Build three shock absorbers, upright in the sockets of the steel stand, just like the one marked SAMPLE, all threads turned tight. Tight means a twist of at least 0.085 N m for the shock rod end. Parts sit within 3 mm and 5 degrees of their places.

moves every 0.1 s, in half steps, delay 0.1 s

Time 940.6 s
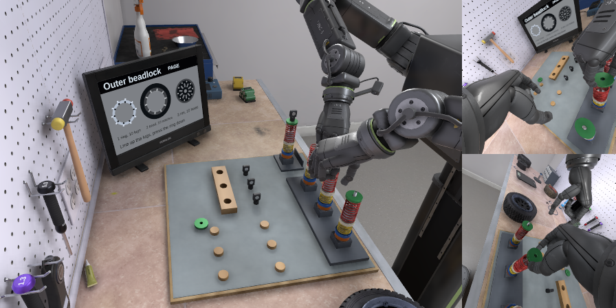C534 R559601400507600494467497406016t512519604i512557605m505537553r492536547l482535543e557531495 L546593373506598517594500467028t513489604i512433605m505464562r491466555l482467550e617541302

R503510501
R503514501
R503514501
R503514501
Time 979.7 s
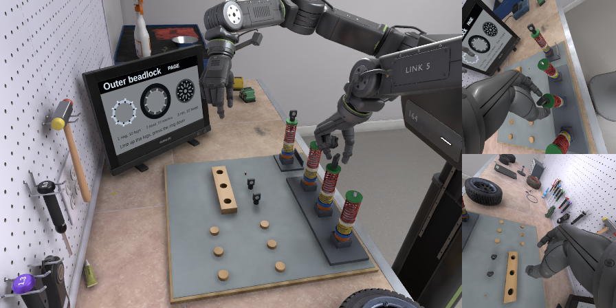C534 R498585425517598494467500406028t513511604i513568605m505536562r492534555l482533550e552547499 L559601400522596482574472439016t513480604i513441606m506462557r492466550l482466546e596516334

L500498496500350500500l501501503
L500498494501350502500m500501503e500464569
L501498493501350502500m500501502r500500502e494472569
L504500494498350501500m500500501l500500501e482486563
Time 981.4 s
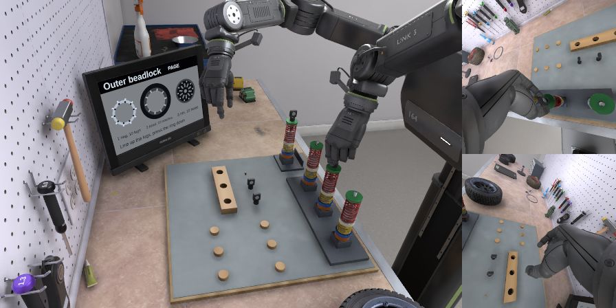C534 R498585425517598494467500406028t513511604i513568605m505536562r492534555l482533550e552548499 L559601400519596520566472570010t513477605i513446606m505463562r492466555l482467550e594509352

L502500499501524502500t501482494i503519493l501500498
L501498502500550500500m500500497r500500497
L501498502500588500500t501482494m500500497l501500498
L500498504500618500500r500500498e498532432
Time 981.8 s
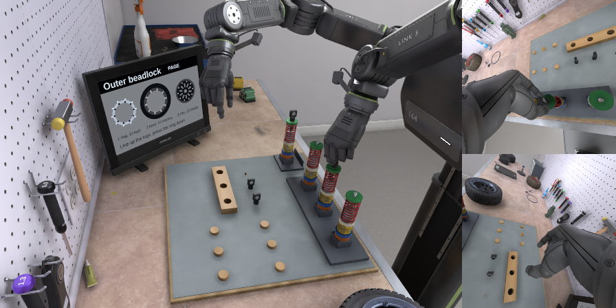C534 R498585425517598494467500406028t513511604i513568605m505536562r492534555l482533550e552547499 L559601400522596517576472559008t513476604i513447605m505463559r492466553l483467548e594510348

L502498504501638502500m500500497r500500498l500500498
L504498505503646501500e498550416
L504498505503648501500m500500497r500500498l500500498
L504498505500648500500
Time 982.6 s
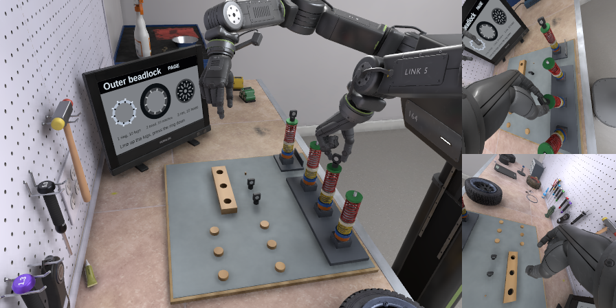C534 R498585425517598494467500406028t513511604i513568605m505536562r492534555l482533550e552547499 L559601401517596477557472422008t513476604i513447605m506463554r492467549l482466544e591530325

L509500501500650500500e460576492
L508498499500650500500e457564511
L508498499502650499500e457552522
L508498499502642499500r500499499e463518537
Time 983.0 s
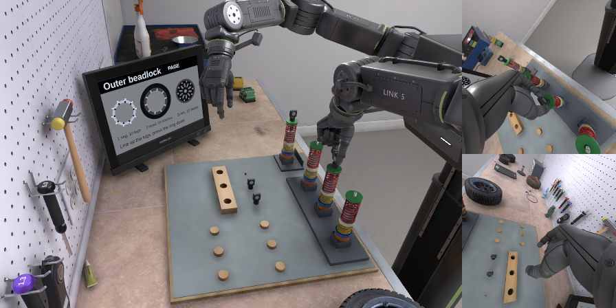C534 R498585425517598494467500406028t513511604i513568605m505536562r492534555l482533550e552547499 L559601400494596472480472406009t513476604i513447605m506462553r491466548l482465543e584541325

L506498500502604499500e475498534
hold
L502498499500522500500
hold
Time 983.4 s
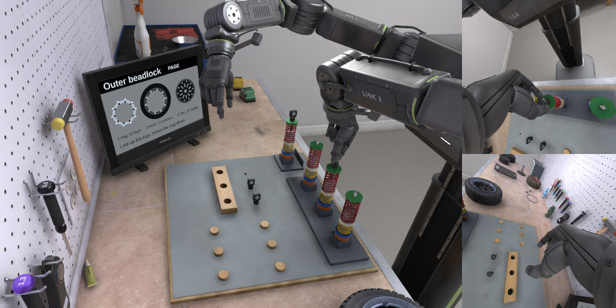C534 R498585425517598494467500406028t513511604i513568605m505536562r492534555l482533550e552547499 L559601401482596481434473430009t513476604i513447605m506462553r491465547l482465543e581541329

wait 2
Lt500491498i501509498
Lt500499500i500501500
Lt500501500i500499500
L504500498500494500500t500502500i500499500
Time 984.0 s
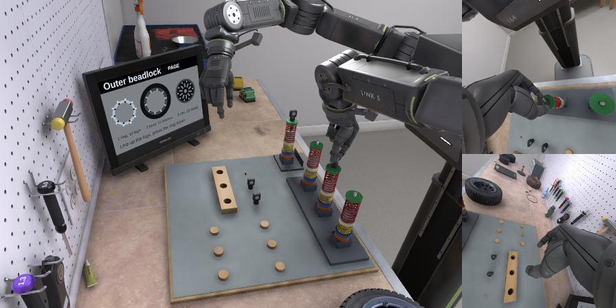C534 R498585425517598494467500406028t513511604i513568605m505536562r492534555l482533550e552547499 L559601401482596481433473431011t513477605i512445606m506462553r491465547l482465543e581541329

L503500501500476500500t500502500i500498500
L501500502498450501500t500503500i500498500e515484490
L499498503498412501500i500497500
L498498501498382501500m500501502r500500501l500500501e538454482
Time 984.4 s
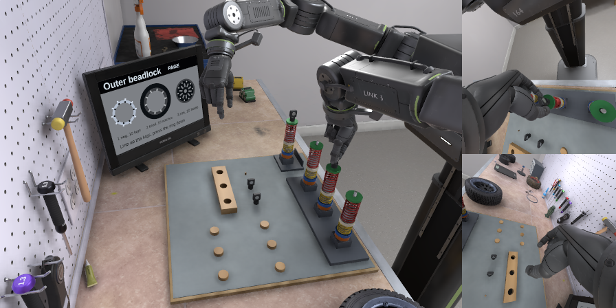C534 R498585425517598494467500406028t513511604i513568605m505536562r492534555l482533550e552547499 L559601401486596476451472418015t513480605i513443606m506462553r491465547l482465543e583538328

L498498501501362502500m500501506r500501505l501502502
L497498499501354502500m500502506r500500504l500501504e548424502
L497498499503352501500i500499500m500501506r500501503l500501503
L497498499502352499500m500500502r500500502e548398545
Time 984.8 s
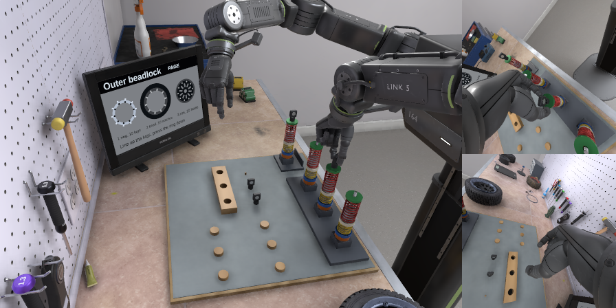C534 R498585424517598494467500406028t513511604i513568605m505536562r492534555l482533550e552548499 L559601400507596472524472407015t513480605i513441606m506464559r492465551l482467546e591527328

L497498499502350499500m500500502l500500501e540406557
L498498496500350500500m500500502r500500502l500500501e525428557
L498498496501350502500l500500501
L500498494501350502500m500499501r500500502l500500501e505458561
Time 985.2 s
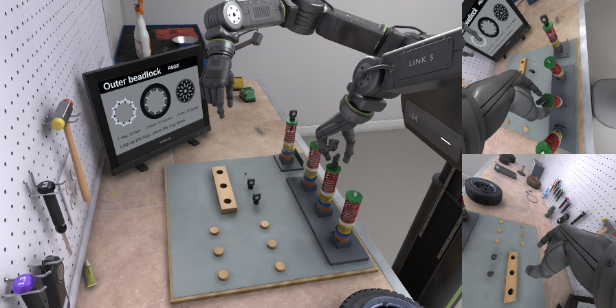C534 R498585425517598494467500406028t513511604i513568605m505536562r492534555l482533550e552547499 L559601400526596487585471456016t513480605i513441606m506464561r492466553l481467547e596514337

L500498494501350502500m500499501r500500502l501500501e498466565
L502498495501350502500l501500501
L502498495500350500500l501500501e487484568
L505498496498358501500l500500501e471506546
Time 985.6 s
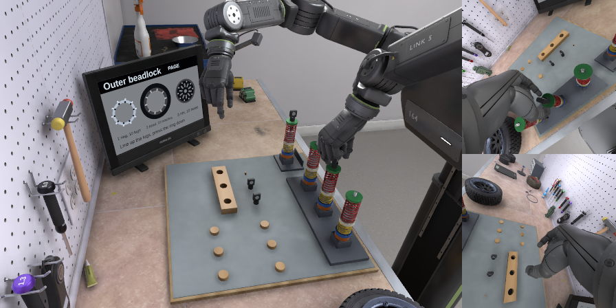C534 R498585425517598494467500406028t513511604i513568605m505536562r492534555l482533550e552547499 L559601400525596513585472543016t513480605i513441606m506463562r492466555l482467549e596508347

L505498496498396501500l500500501
Le476518505
hold
hold
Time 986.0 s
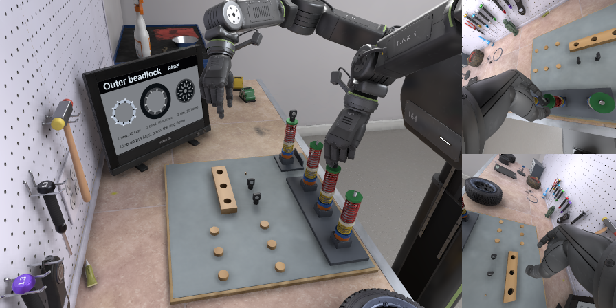C534 R498585425517598494467500406028t513511604i513568605m505536562r492534555l482533550e552548499 L559601400519596520566472570016t513480605i513441606m506463562r492466555l482467549e593510350

hold
hold
hold
L501500502t500497500i500505500
Lt500495500i500507500
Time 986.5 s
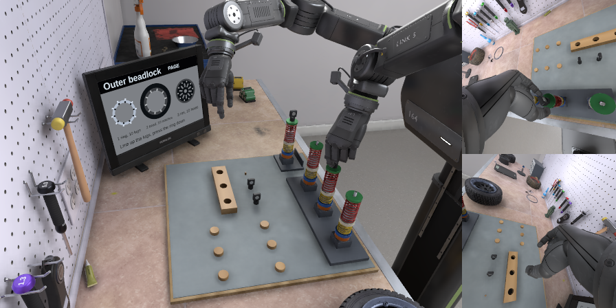C534 R498585425517598494467500406028t513511604i513568605m505536562r492534555l482533550e552548499 L559601400519596520565472570015t513480605i513441606m506463562r492466555l482467549e593510350

Li501507500
Lt500495500i501506500
L503498501500502500500t500497499i501506498
L503500501500506500500t501490497i502512496m500500498r500500498l500500499
L503500501500524500500t501483494i502518493m500500497l500500498
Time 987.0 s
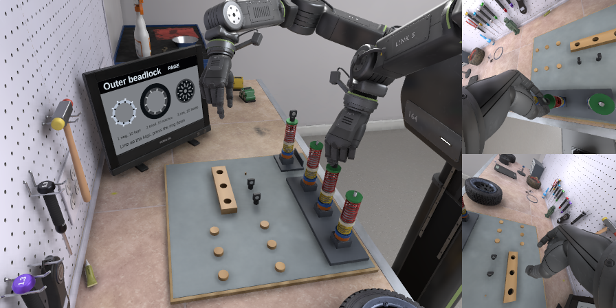C534 R498585425517598494467500406028t513511604i513568605m505536562r492534555l482533550e552548499 L559601400519596520566472570010t513477605i513447606m506463562r492466555l482467549e592510350

L501500502500550500500t502481494i503518493r500500497l501500498
L501498502500588500500t501482494i503518493m500500497l501499498e501520450
L501498502502618499500m500500497r500500498l501499498
L502498504503638501500r500500498e503540421
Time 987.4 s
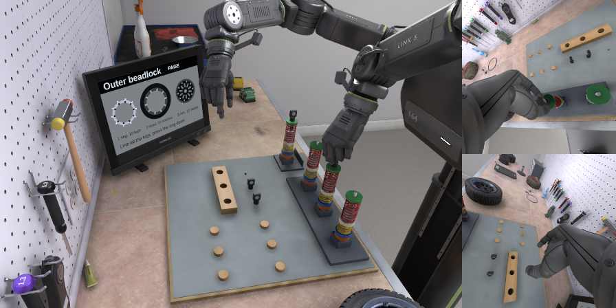C534 R498585425517598494467500406028t513511604i513568605m505536562r492534555l482533550e552547499 L559601401526596510588472538009t513476604i513448605m506463558r492466552l482466547e592513344

L504498505503646501500m500500497r500500498l500500498
L504498505501648502500
L504498505501648502500m500500497r500500498l500500498
L504498505501648502500e488574438
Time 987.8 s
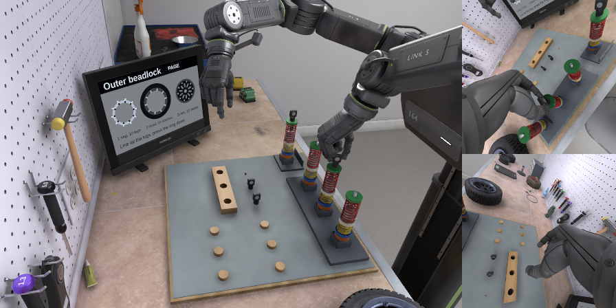C534 R498585425517598494467500406028t513511604i513568605m505536562r492534555l482533550e552547499 L559601401527596491591472470008t513476604i513448605m506463555r492466550l482466545e592522331

L505498502503650501500
L507500501502650499500m500499498r500499498l500499499
L507498501502650499500e466578481
L509500501500650500500
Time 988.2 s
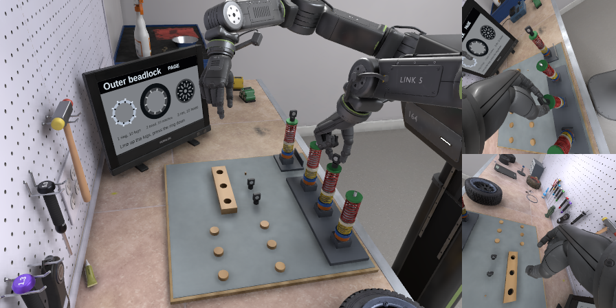C534 R498585425517598494467500406028t513511604i513568605m505536562r492534555l482533550e552547499 L559601401509596474530472409009t513476604i513448605m506462553r492465548l482465543e589535324

L508500499501650502500
L508500499501650502500e456554524
L507498497502642499500e465516536
L506498500502604499500e478490535
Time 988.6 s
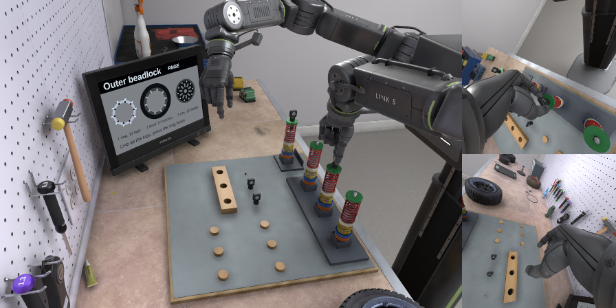C534 R498585425517598494467500406028t513511604i513568605m505536562r492534555l482533550e552547499 L559601401489596475461472412009t513476604i513448605m506462552r492465548l482465543e582543326

L504498500500558500500
hold
hold
hold
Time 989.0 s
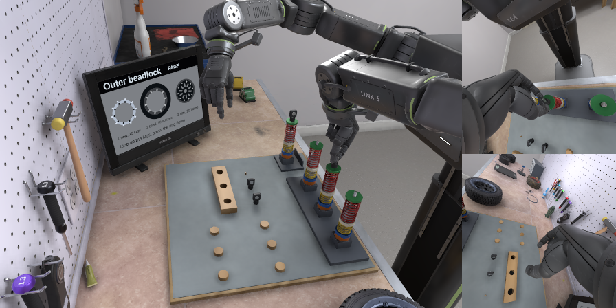C534 R498585425517598494467500406028t513511604i513568605m505536562r492534555l482533550e552547499 L559601401481596480433473431009t513476604i513448605m506462552r492465548l482465543e581541329

L502498499500500500500
L502498499
hold
Lt500491497i501509497
Lt500501500i500501500
Li500499500
L502500499t500501500i500499500
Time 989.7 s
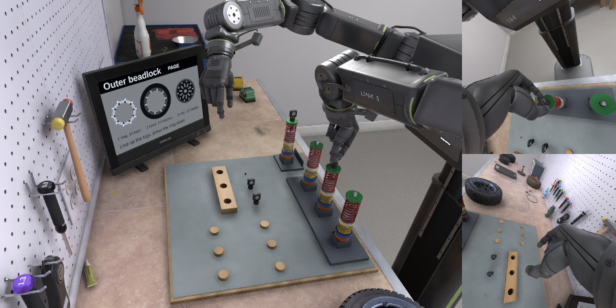C534 R498585425517598494467500406028t513511604i513568605m505536562r492534555l482533550e552547499 L559601401481596481433473431012t513478604i513446606m506462552r492465548l482465543e581541329

L502500499500486500500t500501500i500498500
L503500501500464500500t500502500i500498500
L501500502500430500500t500504500i500496500e520480485
L498500501498396501500t500502500i500498500
L498498501500370500500i500498500m500501504r500501503l500501501e540448486
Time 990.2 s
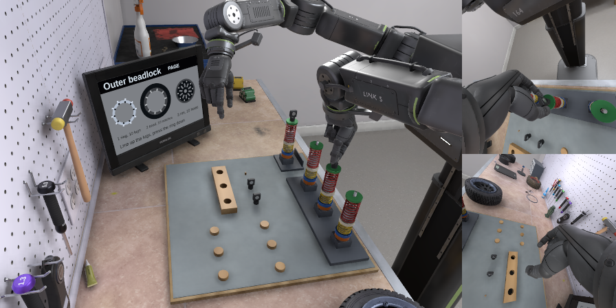C534 R498585425517598494467500406028t513511604i513568605m505536562r492534555l482533550e552547499 L559601401486596476451473417016t513480604i513443606m506462552r492465548l482465543e584538328

L496498502500358500500i500499500m500502506l500502505
L498498501501352502500m499501507r500501506e547420509
L497498499501352502500t499500500m499500505l500501502e546406529
L497498499501350502500m500500502l500500501
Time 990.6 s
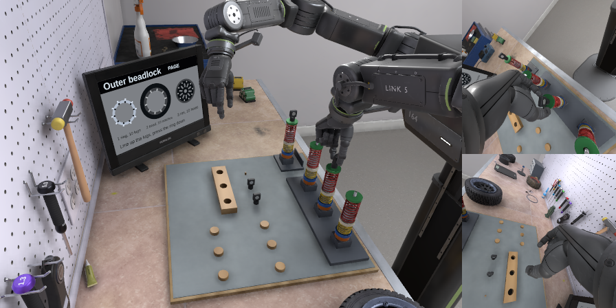C534 R498585424517598494467500406028t513511604i513568605m505536562r492534555l482533550e552548499 L559601401510596473534471410016t513481604i513441606m505464559r492466553l482467548e591526328

L498496496502350499500m500500502r500500502l500500501e535412559
L498498496502350499500m500500502l501501502
L500498496502350499500l501500502e513448564
L500498494501350502500r500500501
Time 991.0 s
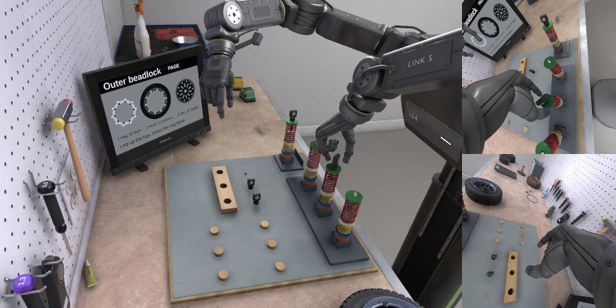C534 R498585425517598494467500406028t513511604i513568605m505536562r492534555l482533550e552547499 L559601401527596490589471465016t512481604i513441606m505464561r492466555l482468549e596512338

L500498494499350503500
L501498493499350503500e494472576
L504498494498350501500e475498555
L505500496498376501500e470512532
